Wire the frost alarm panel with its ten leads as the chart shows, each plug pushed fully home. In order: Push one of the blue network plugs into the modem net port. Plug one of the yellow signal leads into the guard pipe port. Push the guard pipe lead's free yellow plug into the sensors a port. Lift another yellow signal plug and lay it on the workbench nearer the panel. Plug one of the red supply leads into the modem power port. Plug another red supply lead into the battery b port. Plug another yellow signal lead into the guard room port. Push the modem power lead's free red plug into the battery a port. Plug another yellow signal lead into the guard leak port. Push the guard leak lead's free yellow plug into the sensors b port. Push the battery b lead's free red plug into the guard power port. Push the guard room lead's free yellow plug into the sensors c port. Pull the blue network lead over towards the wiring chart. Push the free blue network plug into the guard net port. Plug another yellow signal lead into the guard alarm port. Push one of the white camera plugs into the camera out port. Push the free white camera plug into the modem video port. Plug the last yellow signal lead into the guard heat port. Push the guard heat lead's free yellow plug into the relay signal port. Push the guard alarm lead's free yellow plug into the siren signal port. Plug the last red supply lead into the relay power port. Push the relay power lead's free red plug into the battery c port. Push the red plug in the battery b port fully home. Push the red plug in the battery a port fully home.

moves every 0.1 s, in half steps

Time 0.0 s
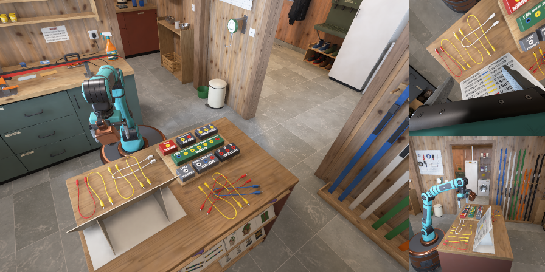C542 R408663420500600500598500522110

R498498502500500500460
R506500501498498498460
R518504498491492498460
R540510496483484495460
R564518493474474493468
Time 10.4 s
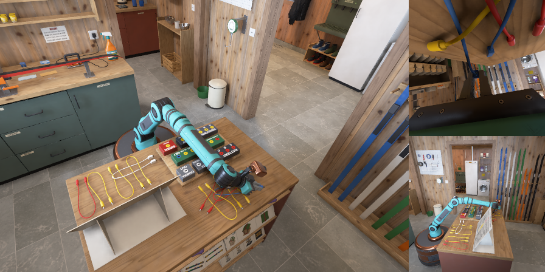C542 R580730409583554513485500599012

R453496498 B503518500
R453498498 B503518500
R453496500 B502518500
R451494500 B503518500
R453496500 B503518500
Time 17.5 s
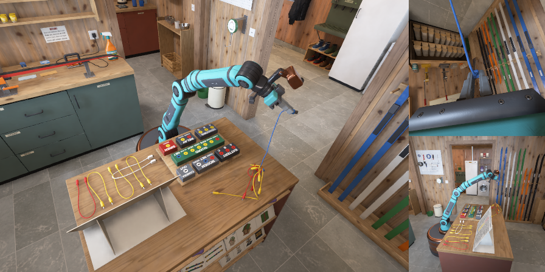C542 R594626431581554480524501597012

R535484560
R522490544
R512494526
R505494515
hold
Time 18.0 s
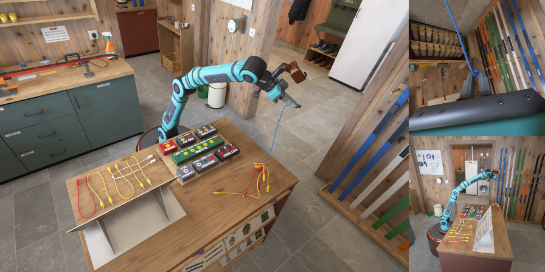C542 R599624438582554480524500597012

hold
hold
hold
hold
hold
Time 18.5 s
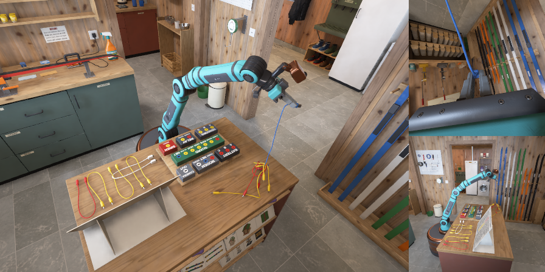C542 R599624439582554480524500597012

hold
R495506503
R493518504
R491538504
R487558505
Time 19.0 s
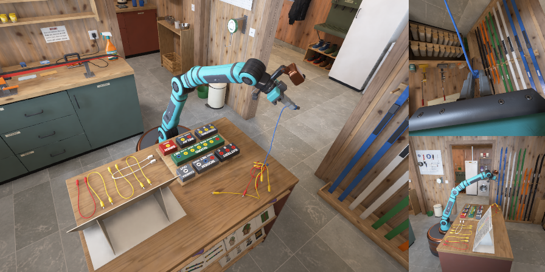C542 R598628439582554480524500597012

R484584503
R480604504
R477618505500500502500
R475626505
R471628506501500504500
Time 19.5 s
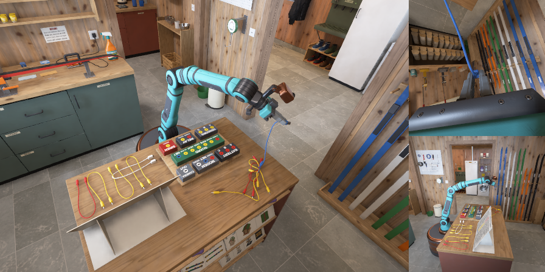C542 R595651440582554480524500597012

R465626507502498508500
R449618511504496518500
R429610513507490531500
R402598519510484549500
R376588522511478563500
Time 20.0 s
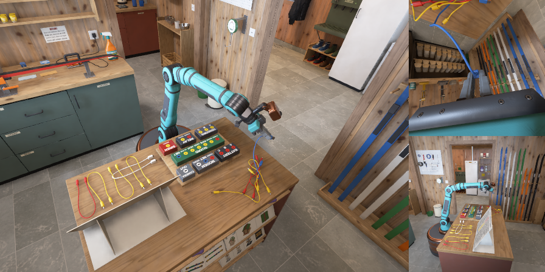C542 R585673441574565485519501598012

R356584524510470578500
R342584527508462584500
R336588528504454589500
R334592527498448588500
R336594526491446586500
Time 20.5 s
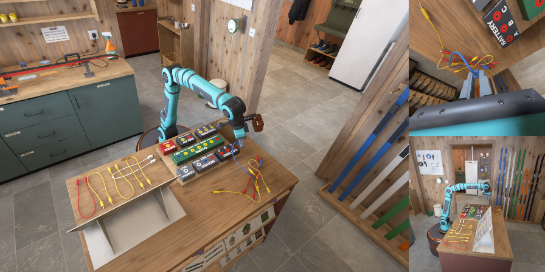C542 R551694447524597502488501599012

R339592524485444585500
R341584521479446584500
R346576516472450581500
R360566513471456574500
R380558511470464563500
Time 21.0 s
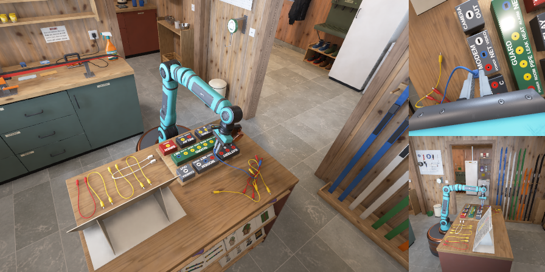C542 R523710450476596487456501590012

R408552507475472548500
R436544505479480535500
R462534504
R480522502
R490514502
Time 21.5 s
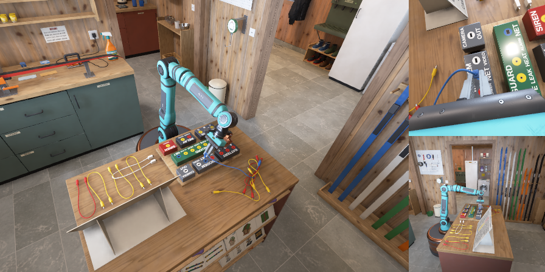C542 R510719451457585471444500583012

R496506501498500502500
hold
hold
hold
hold
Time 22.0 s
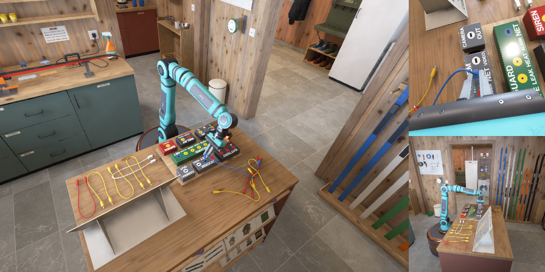C542 R510720451456585470444500583012

hold
hold
hold
hold
hold
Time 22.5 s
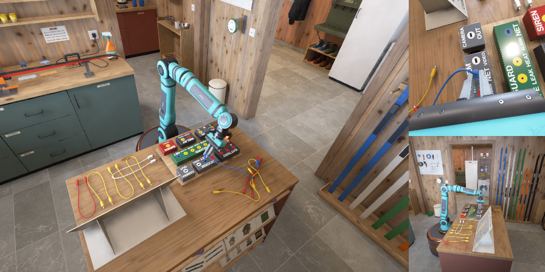C542 R510720451456585470444500583012

hold
hold
hold
hold
hold
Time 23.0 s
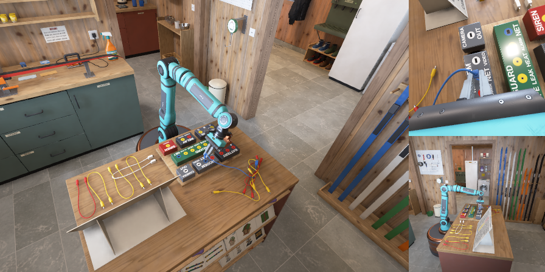C542 R510720451456585470444500583012

hold
hold
hold
hold
hold
R496498501500500498500
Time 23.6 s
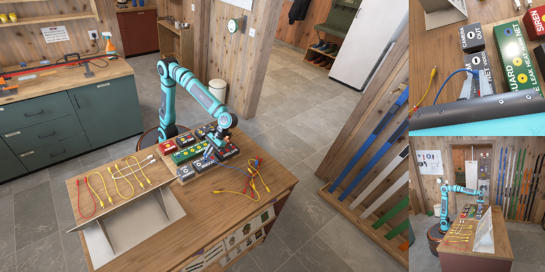C542 R510720451456585470444500583012

R498502502501500496500
R501506504503500493500
R501510506
R501512504
R498512502
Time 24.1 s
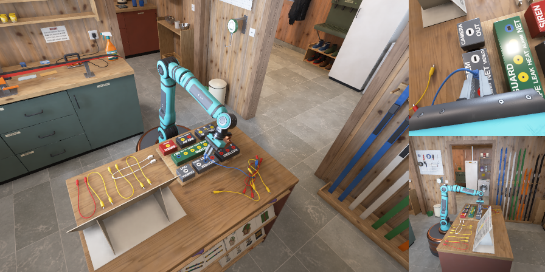C542 R511722451458586471444500583012

R498512502
R498512500
R498512502
R498512500
R498512502
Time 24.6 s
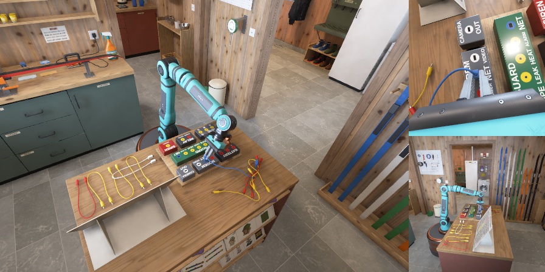C542 R511725451458586471444500583012

R498514502
R500516502
R500516502
R500516502
R500520502
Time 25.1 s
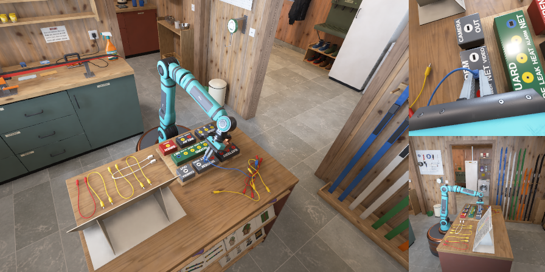C542 R510727451457586471444500583012

R500522502
R500522502
R500524502
R500498502502500498500
hold
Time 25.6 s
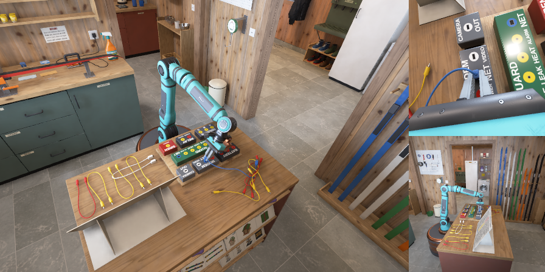C542 R511728451456585470444500583012

hold
hold
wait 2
R500498502501500496500
hold
hold
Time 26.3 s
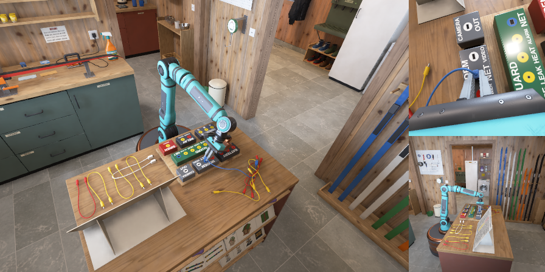C542 R511728451458586471444500583012

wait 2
R500502502
R500506502
R500512502
R500516502
R500520502
R500524502
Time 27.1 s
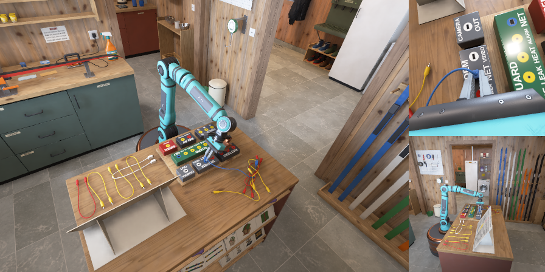C542 R511728452457585470444501583012

R500498500500500500500
R500498500502500498500
hold
hold
hold
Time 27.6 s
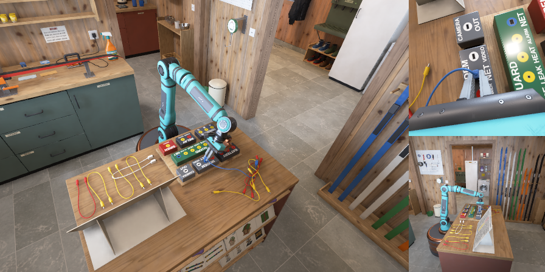C542 R511728451457586471444500583012

hold
R500498502502500498500
hold
hold
hold
R498498502500500500500
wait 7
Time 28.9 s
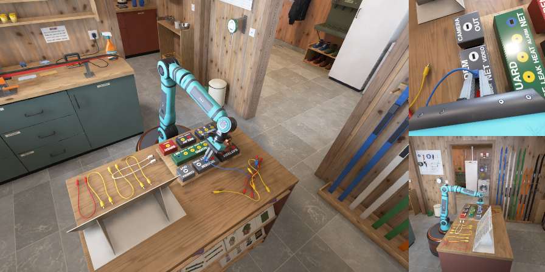C542 R511728451457586471444500583012

R498498502500500500510
R498498500500500498509
hold
R498496500501500496500
hold
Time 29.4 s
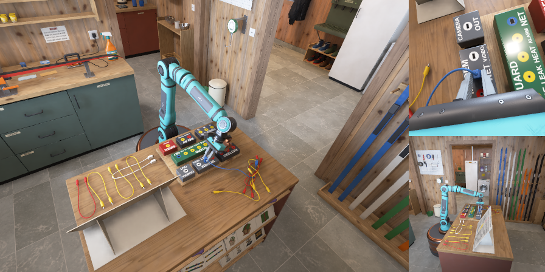C542 R511728451458586471444500583021

hold
hold
R496492501
R496486501
hold
hold
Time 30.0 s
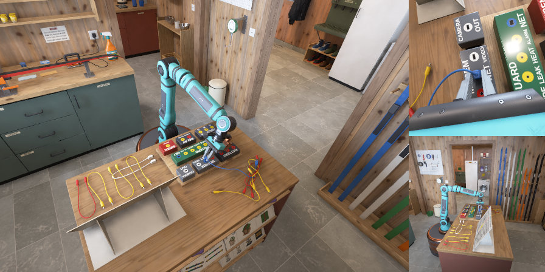C542 R511726451459586472444500583021

R498496502
R498498502500500500479
hold
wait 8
R498500502
hold
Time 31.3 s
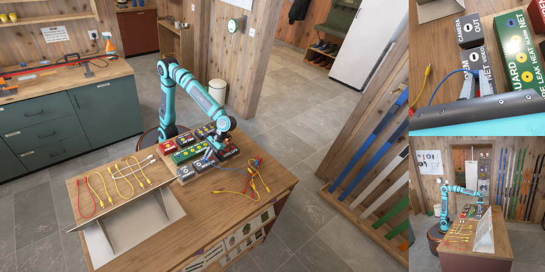C542 R511726451458586472444500583012

hold
R498504500
R498508500
R498514500
R498518500
R498522500
R498526500
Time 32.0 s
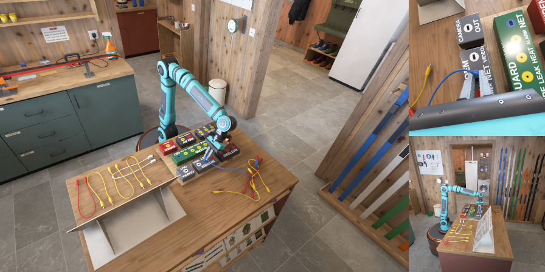C542 R511726452458586471444501583012

R498498500500500500500
hold
R498498500502500498500
hold
hold
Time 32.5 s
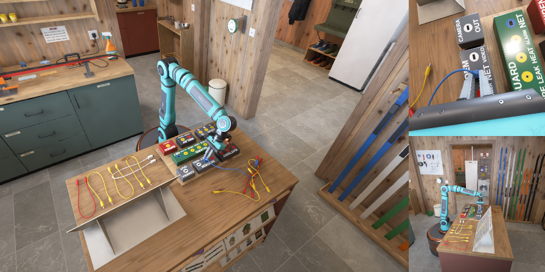C542 R511726451458586471444500583012

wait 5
R498496500500500498512
hold
hold
hold
R498498502
hold
hold
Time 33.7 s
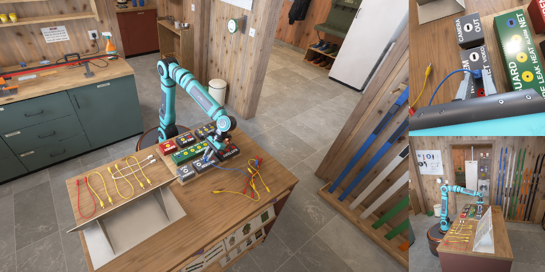C542 R511726451459586471444501583024

R501494504
R504488507
R510476510
R513462512
R517440511500500502500
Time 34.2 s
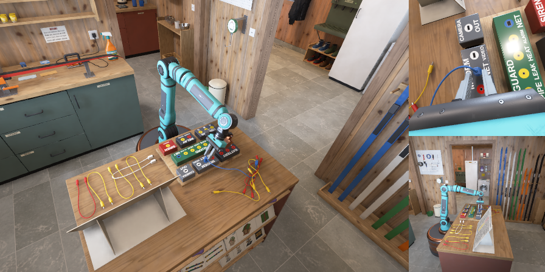C542 R512724453459586471444501583024

R517422505500502502500
R518408486499508504500
R517406464497516505506
R519416433499528504500
R521434406498540502500
